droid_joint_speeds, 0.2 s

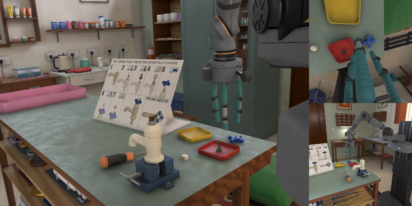R joints 5 34 49 96 -14 36 -74, 536 -290 82, 2 -8 -100, 49 -87 8, 58. Torso joints 809. Base. Camera 24 435 365, 75 -62 -24, -65 -76 -6

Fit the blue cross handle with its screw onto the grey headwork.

[0.67, -0.54, 0.54, -0.83, 0.03, 0.66, -1.30, 0.54, 0.000, 0.000, 0.000, 0.00]
